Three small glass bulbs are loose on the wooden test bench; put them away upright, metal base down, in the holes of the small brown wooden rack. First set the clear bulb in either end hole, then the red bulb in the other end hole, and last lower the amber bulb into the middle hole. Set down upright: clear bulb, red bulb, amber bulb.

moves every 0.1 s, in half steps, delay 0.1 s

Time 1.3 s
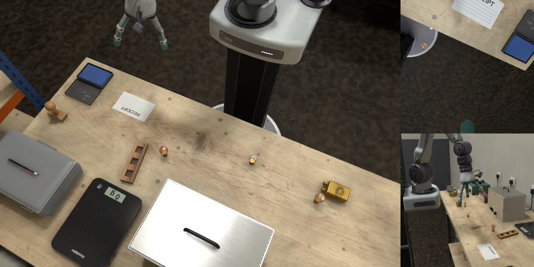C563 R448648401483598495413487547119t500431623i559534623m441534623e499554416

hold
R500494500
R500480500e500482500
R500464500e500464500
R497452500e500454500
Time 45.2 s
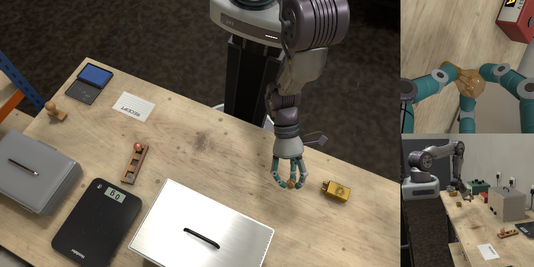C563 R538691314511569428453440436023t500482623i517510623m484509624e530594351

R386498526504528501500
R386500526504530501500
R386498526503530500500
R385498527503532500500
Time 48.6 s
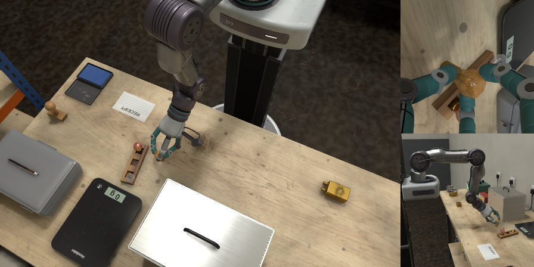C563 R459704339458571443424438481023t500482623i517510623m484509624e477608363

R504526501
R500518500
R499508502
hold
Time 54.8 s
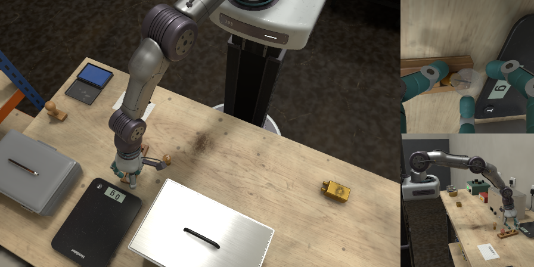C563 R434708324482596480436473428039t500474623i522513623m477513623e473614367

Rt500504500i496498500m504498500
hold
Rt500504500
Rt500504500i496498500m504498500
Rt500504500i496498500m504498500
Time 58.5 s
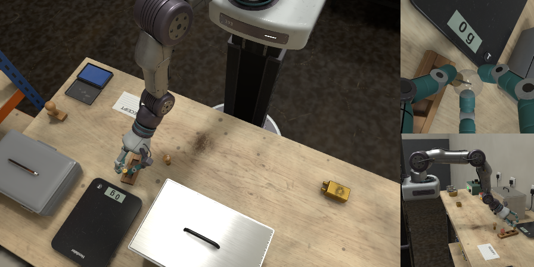C563 R431700328450569447413460530022t500482623i515509623m485509623e471605369

R499498504496504499500m503497499
R499498504m503497499
Rm503497498
Rm503497498
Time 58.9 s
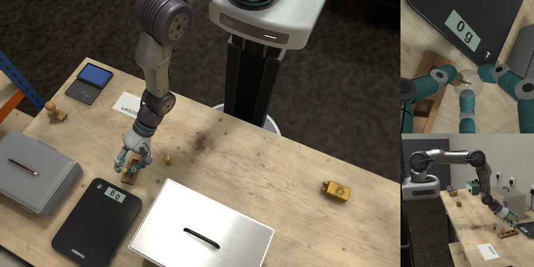C563 R431700328449568447414461533022t500482623i515509623m484509623e470605369

Rm503497498
Rm502497499
R500500503501500498500i499498499m502497499
R503506502505500494500m502497499
R503510502506500492500t500503499m503497499
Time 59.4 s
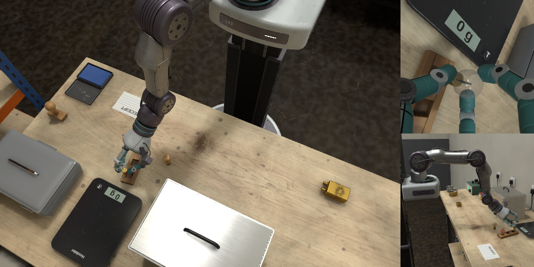C563 R431700328450569448413462532022t500482623i515509623m484509623e470605369

R503516502i499499500m503497499
R500518503501500498500i499499500m503497499
R500520503i499499500m503497499
R499520502i499498499m503497499
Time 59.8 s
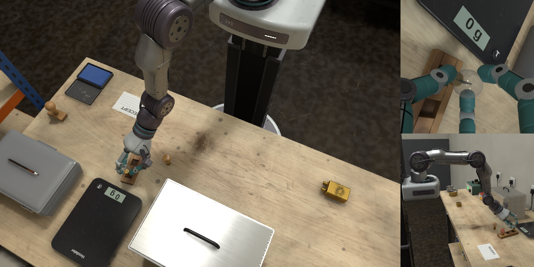C563 R432704328452572450412464531022t500482623i515509623m484509623e470608369

R500520500i499498499m503497499
R500516500i499498499m503497499
Rm503497499
Rm503497499
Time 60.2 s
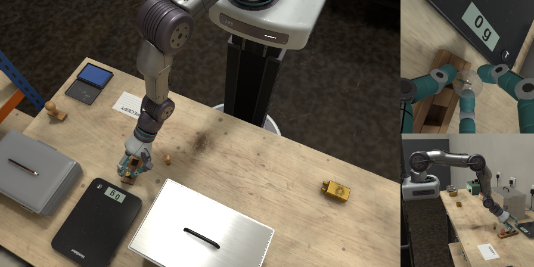C563 R432708328452572450412464531022t500482623i515509623m484509623e471612369

Rt500503499i499498500m502497499
Ri499498500m502498499
R500498500501500498500i499498500m502498499
R500498500504500495500
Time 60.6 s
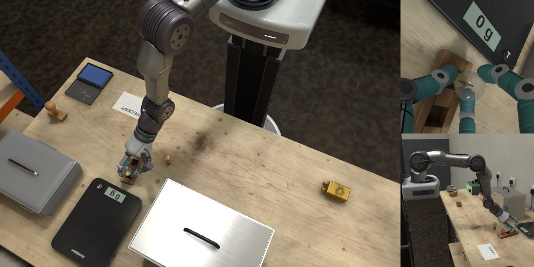C563 R432708328452572450412464531021t500483623i515509623m485508623e471611369

R500500500506502492500
R502500501507502491500
R502500501506500492500
hold
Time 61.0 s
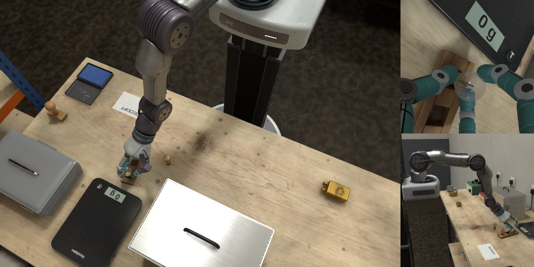C563 R432708328456577453411467531020t500483623i515509623m485508623e471610369

R499500502501500498500
hold
R500498503
Rt500501499i499499499m501499499
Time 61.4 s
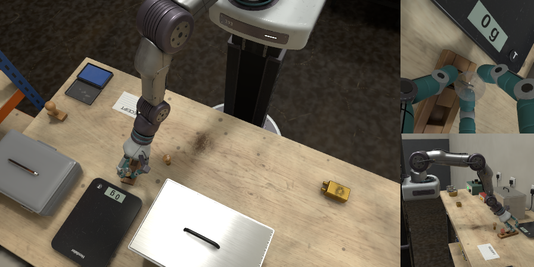C563 R432708328457578454410468530020t500483623i515509623m485508623e471610369

Rt500500501i499500500m501500500
Rt500498500i502501500m498501500
Rt500496500i504502500m496502500
Rt500489500i510506500m490506500
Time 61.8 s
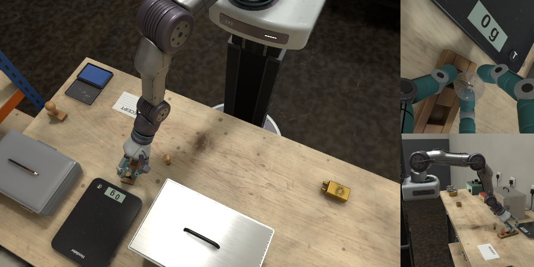C563 R432708328457578454410468530023t500482623i515509623m484509623e471610369

Rt500490500
hold
Rm497502500
hold
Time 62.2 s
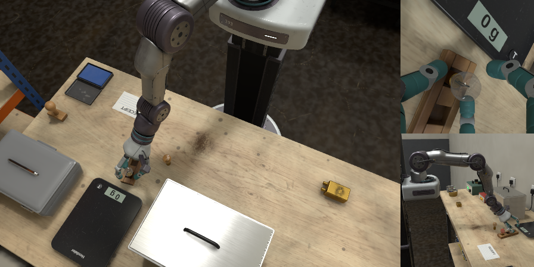C563 R432708328457578454410468530043t500472623i524514623m476514623e471610369

hold
hold
hold
R502496504
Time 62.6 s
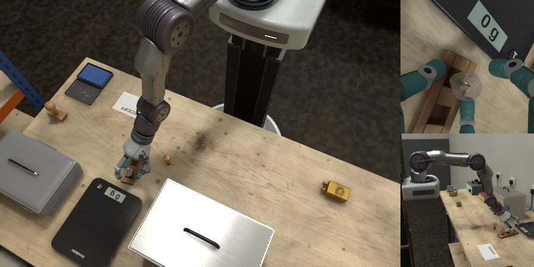C563 R432708328457578454410468530044t500472623i525514623m475514623e471610369

R505488509
R511478516
R518468522
R524456531497500500500
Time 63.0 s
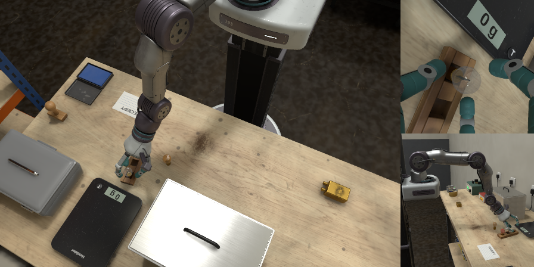C563 R433705329457578454410468530044t500472623i525514623m475514623e471605369

R531446542495502504500
R537452557489504507500
R544470570484506511500
R545490576483508512500
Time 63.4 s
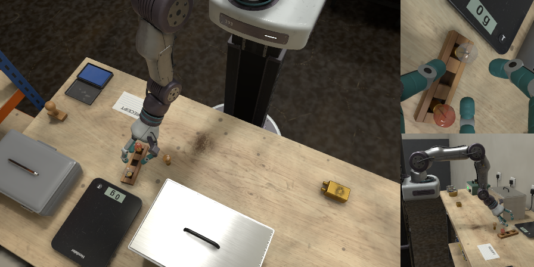C563 R441695339453573451412466534044t500472623i525514623m475514623e471596370

R540504569484508511500
R530514553489506507500
R519516538494504505500
R510512520
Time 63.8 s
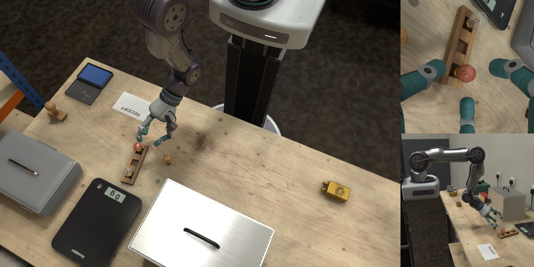C563 R448696351446565447416464541044t500471623i525514623m475514623e469604371

R503506510
hold
hold
hold
hold
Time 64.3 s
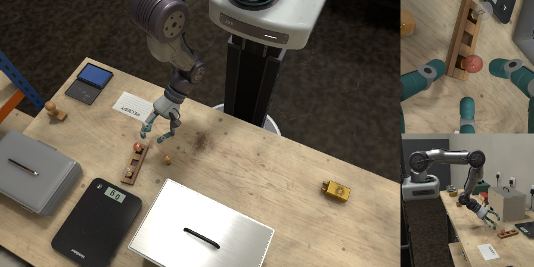C563 R449697352445564447417464542044t500471623i525514623m475514623e468606371

R480516497498504499500i499499500m501499500
R459532491498506499500t500503499i496498499m504498499
R450542486500506500500t500501500i499500500m501500500
R455542483500504500500t500503500i497498499m503498499
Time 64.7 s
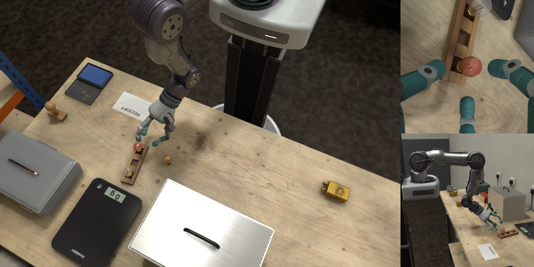C563 R442703350444564448418464545040t500473623i523513623m477513623e467610373

R468534485t500499500i500500501m500500501
R482520491t500502499i497498499m503498499
R492508497t500500501i500500501m500500501
Rt500500501
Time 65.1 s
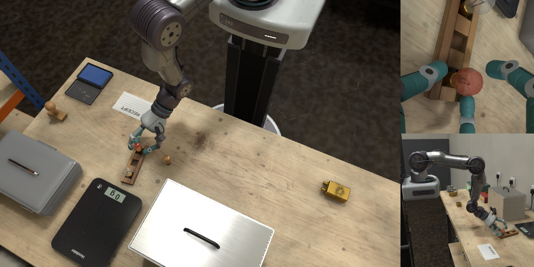C563 R438708348443564449419464545037t500474622i522512623m479512623e466614373

Rt500500501
Ri501500500m499500500
Rt500506500i495497500m505497500
hold
Rt500506500
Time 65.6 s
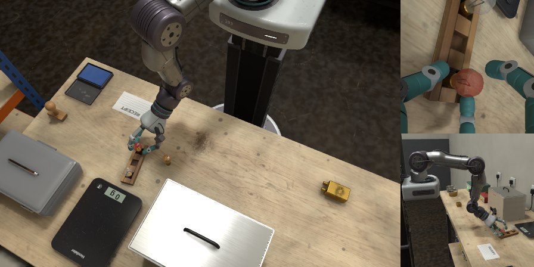C563 R438708348443564449419464545032t500478623i520511624m480511624e466614373

Rt500506500i495497500m505497500
Rt500506500i495497500m505497500
Rt500506500i495497500m505497500
Rt500501499i494497499m501499499
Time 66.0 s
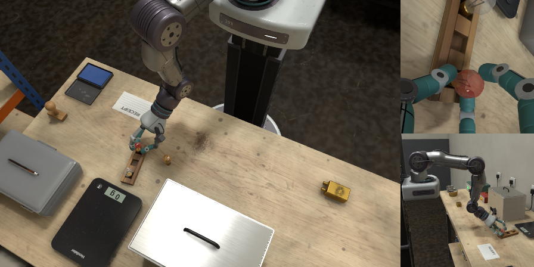C563 R438708348443564449419464545022t500483624i516509624m484509624e466614373

Rt500504498i495497497m505497497
hold
Ri497498498
hold
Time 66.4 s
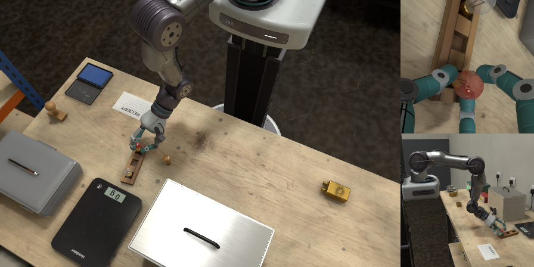C563 R438708348443564449419464545021t500483623i514508623m485509623e466614373

R502488501
R502476501502500497500
R499472502506500492500
R497474500513500487500
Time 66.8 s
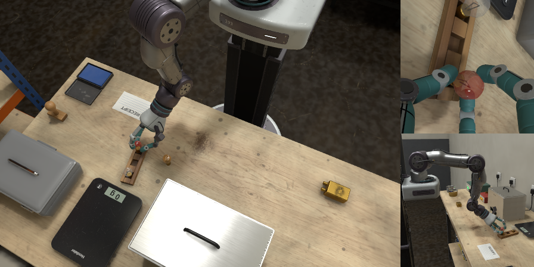C563 R438704348445567450418465545021t500483623i514508623m485509623e466609373

R497478498514500485500
R498482499511500489500
R500486500507500491500
R500490500505500494500
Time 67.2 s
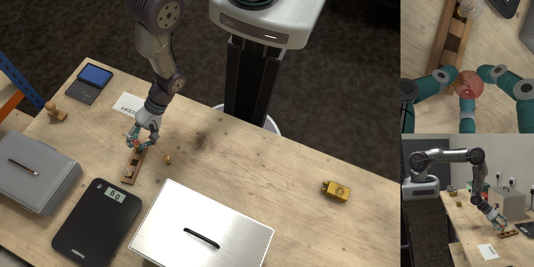C563 R438701347451575456415469542021t500483623i514508623m485509623e467601373

R500494500
hold
hold
R498510503
